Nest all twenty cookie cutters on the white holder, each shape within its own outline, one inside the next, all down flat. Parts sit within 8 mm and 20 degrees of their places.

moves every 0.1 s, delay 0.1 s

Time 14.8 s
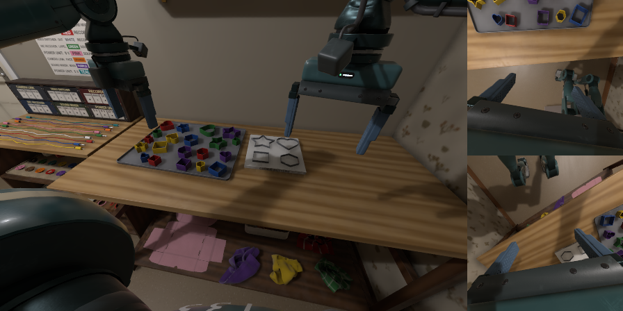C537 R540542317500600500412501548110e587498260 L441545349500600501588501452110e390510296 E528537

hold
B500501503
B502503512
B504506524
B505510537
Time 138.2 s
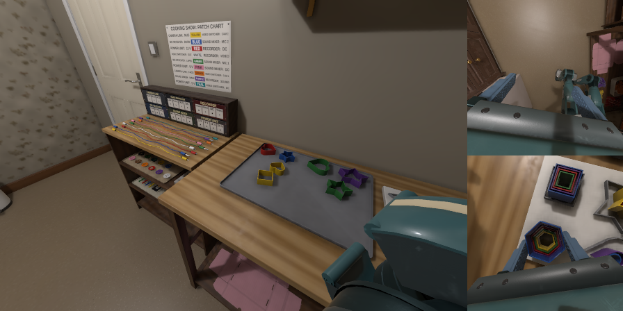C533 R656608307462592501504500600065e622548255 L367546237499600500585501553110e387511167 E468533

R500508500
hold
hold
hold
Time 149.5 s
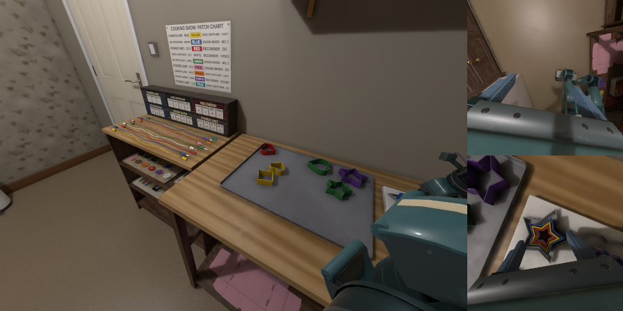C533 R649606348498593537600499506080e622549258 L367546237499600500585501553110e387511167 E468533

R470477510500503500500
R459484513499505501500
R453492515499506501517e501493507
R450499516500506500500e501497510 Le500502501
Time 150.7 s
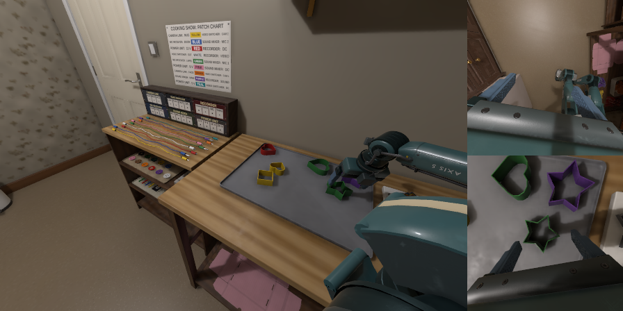C533 R597605364507593537598500481097e622543275 L367546237499600500585501553110e387511167 E468533

hold
hold
hold
R500506501
R500513501
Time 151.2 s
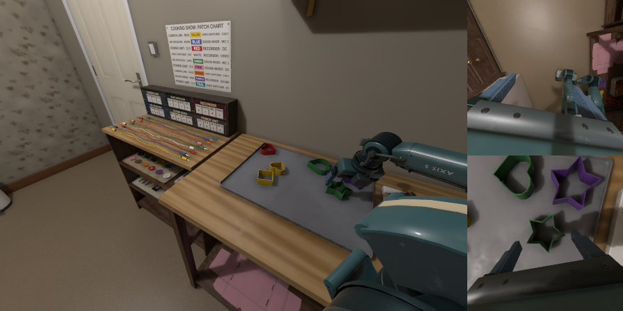C533 R597606365507593537598501481097e622543276 L367546237499600500585501553110e387511167 E468533

R500516501
R500516500
R500511500
R500506500
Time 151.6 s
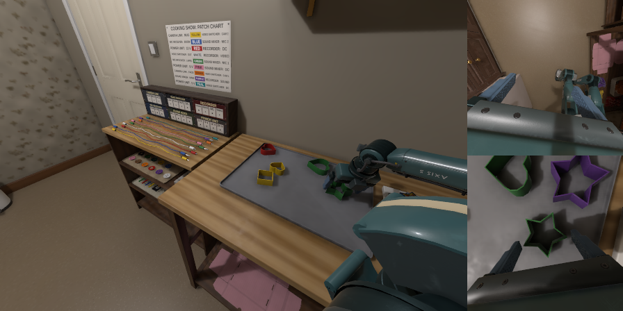C533 R597613365506593537598501481097e622543278 L367546237499600500585501553110e387511167 E468533

hold
hold
R500500500500500500481
hold
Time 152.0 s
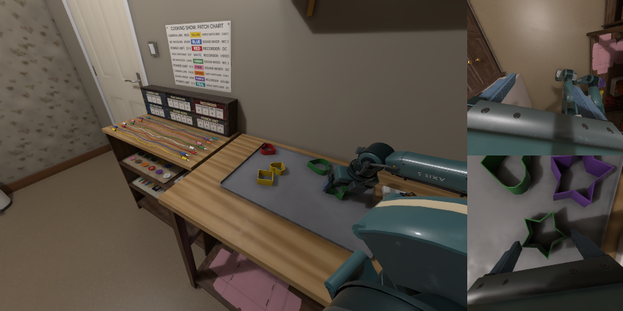C533 R597613365506593537598501481097e622543278 L367546237499600500585501553110e387511167 E468533

hold
hold
hold
hold
R501491500500500500490
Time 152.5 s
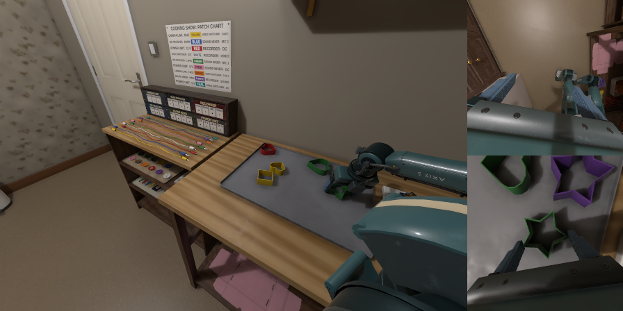C533 R597613365506593537598501481086e622543278 L367546237499600500585501553110e387511167 E468533

R502481500
R506471498e502502490
R513467496e503503485
R526472491500499500500
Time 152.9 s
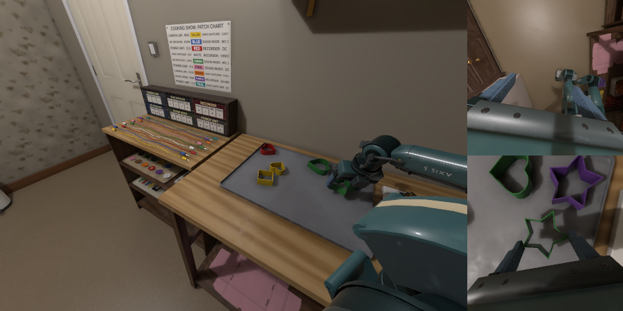C533 R600602364507593537598500481086e622543274 L367546237499600500585501553110e387511167 E468533

R537481488500497500500
R543489486500495500500
R544493485500494500500e501502476
R545497485500493500500e500505479
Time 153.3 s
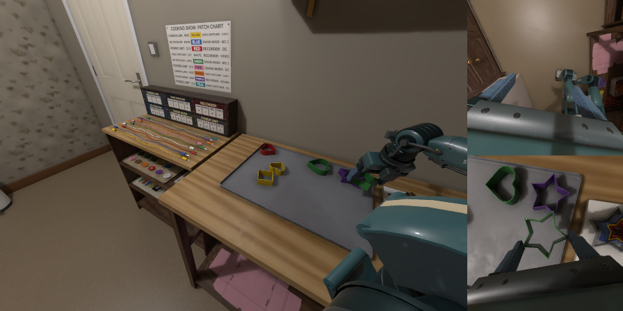C533 R615596359505593537599500487086e623543263 L367546237499600500585501553110e387512167 E468533

R545500485500493500500e499507482
R545503485500494499500
R544506485500494499500
R540508486500493500500
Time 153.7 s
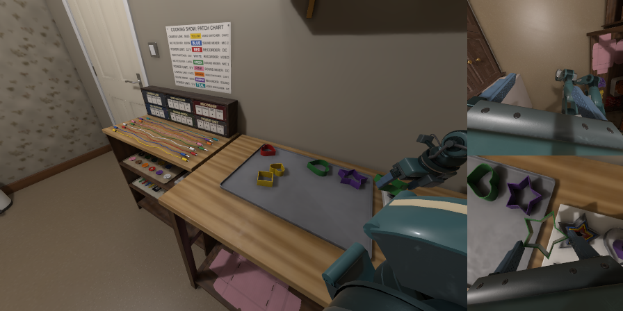C533 R635598352501593537600500496086e623547257 L367548237499600500585501553110e387512167 E468533

R534508488501493500500
R525508491501495499500
R517507494500497499500e500507501
R509505497
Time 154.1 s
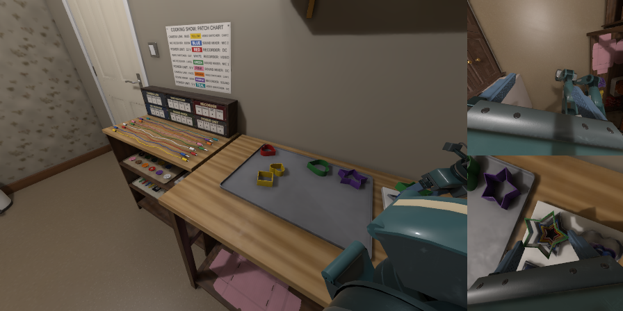C533 R648601347498593537600500505086e622549257 L367547237499600500585501553110e387512167 E468533

R502502500500499500500
R500499500
hold
R500500500
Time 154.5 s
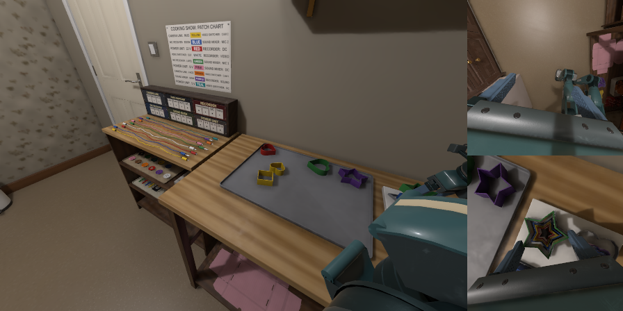C533 R649601347497593537600500507086e622549257 L367546237499600500585501553110e387512167 E468533

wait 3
R499500501
hold
R500500500
hold
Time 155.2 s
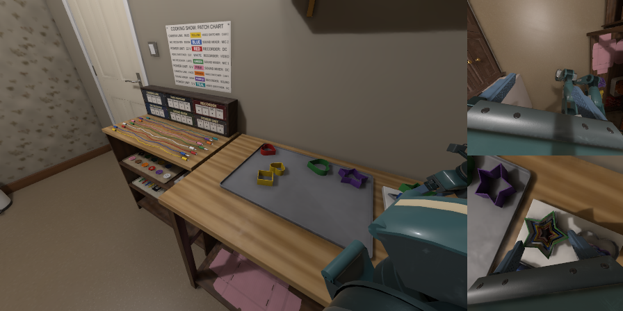C533 R649601347497593537600500507086e622549257 L367546237499600500585501553110e387512167 E468533

R501501500
R501503500499500500500
R500506500
R499509500
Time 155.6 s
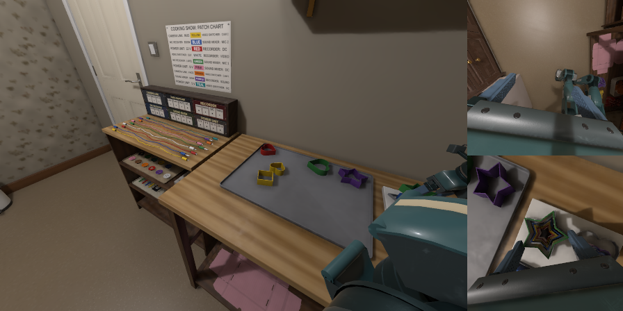C533 R649602347497593536600500507086e623549257 L367546237499600500585501553110e387512167 E468533

R499513500
R500517500
R500517500
R500511500
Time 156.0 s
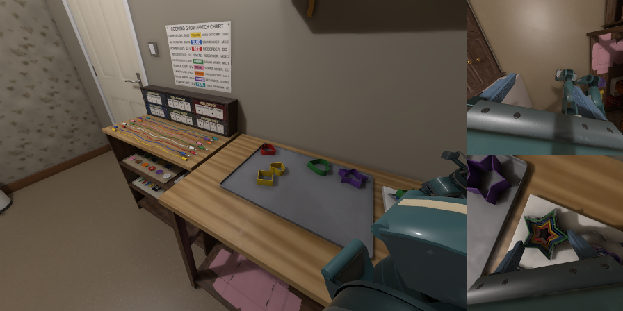C533 R649610347497593536600501507086e622550258 L367546237499600500585501553110e387512167 E468533

R500505500
hold
hold
R500500500500500500510
R500500500500500499509
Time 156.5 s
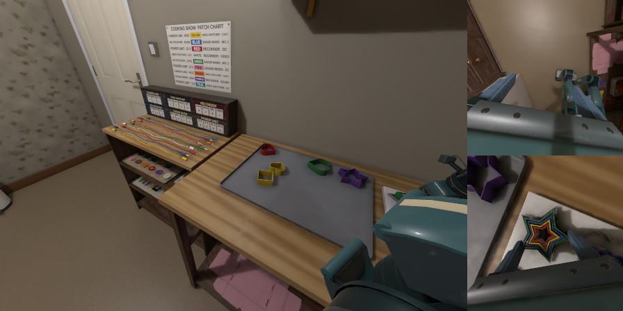C533 R649610347497593536600501507089e622551258 L367546237499600500585501553110e387512167 E468533

hold
R500500500500500500500
hold
hold
R500490500
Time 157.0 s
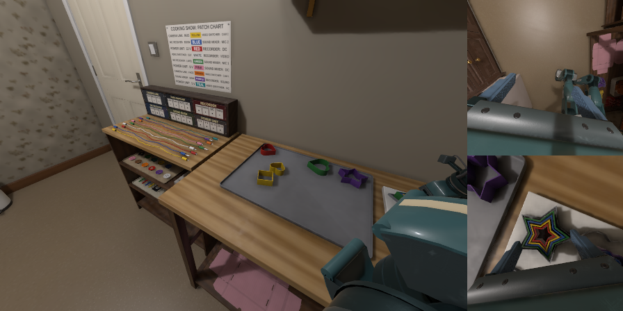C533 R649610347498593536600500507095e622551258 L367546237499600500585501553110e387512167 E468533

R498479502e501496501
R490475512e501494507
R480476525500501500500e501491515
R471484535500502500500e501492525
